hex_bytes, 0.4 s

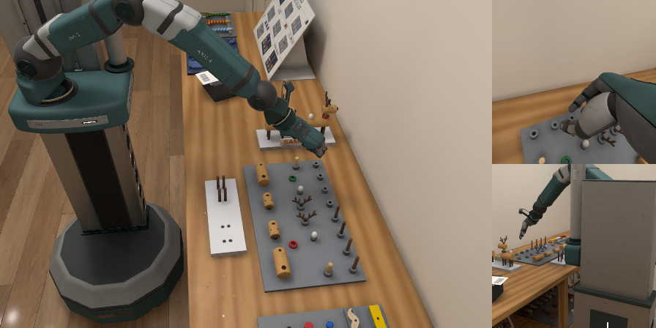R 204 755 817, 29 90 33, 75 0 -66, 9, tips 15 30 124, 15 64 125, 6 43 74. Base. Camera 1707, 1 71 71, 100 -2 0

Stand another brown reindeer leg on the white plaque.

9218B78A681F80E7D0E8A800800800800800800800800800800800800
